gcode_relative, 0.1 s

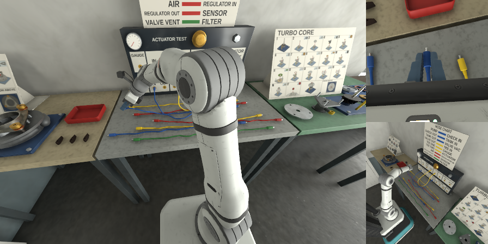R 547 368 905, 9 69 -72, 99 -14 -1, 12. Base. Camera 5 139 1278, 72 -10 -69, -14 -99 0

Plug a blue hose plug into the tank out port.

G91 G1 X4.0 Y-10.4 Z4.6 A-0.2 B0.0 C-3.9 S0.0
